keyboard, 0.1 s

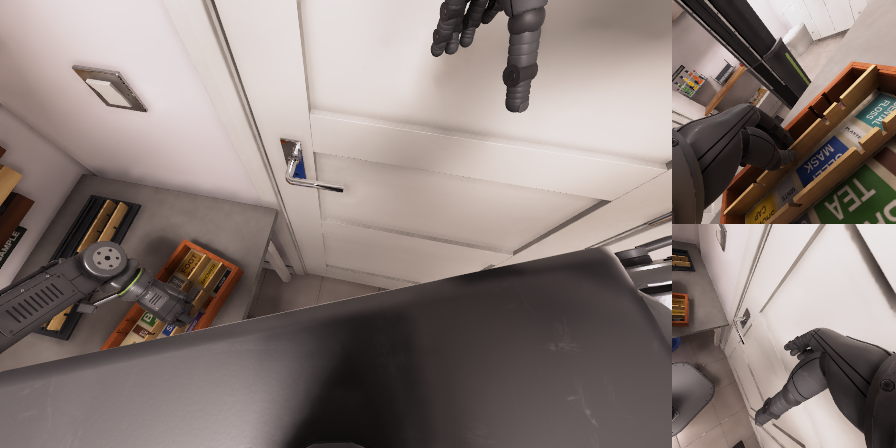R 110 158 205, 7 97 -24, -28 25 93, 81, tips 13 -10 103, 18 89 104, 3 90 105, -11 90 102, -24 88 86. L -339 675 76, 7 100 -6, -84 9 54, 4, tips 13 -32 104, 18 -48 106, 6 -47 105, -9 -36 47, -18 -35 43. Base. Head -12 66. Camera 729, 0 91 41, 100 0 0

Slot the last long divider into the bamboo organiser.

L> a3 r7 w2 q2 z8 thumb 0 2 0 index 1 -1 0 middle 0 -2 0 ring 0 1 2 little 0 1 2
